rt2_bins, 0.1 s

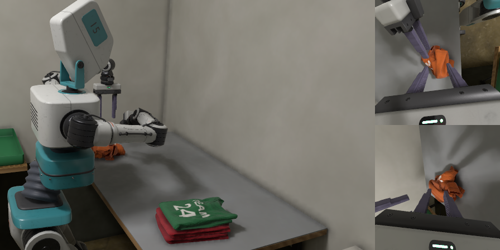R 371 336 130, -15 80 -58, -17 -60 -78, 40. L 330 389 218, 1 0 -100, -100 -1 -1, 60. Base. Camera -258 -1452 725, 48 83 -27, 87 -48 8

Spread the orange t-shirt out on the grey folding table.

0 127 132 126 130 123 133 174 128 128 128 128 128 128 136 128 128 128
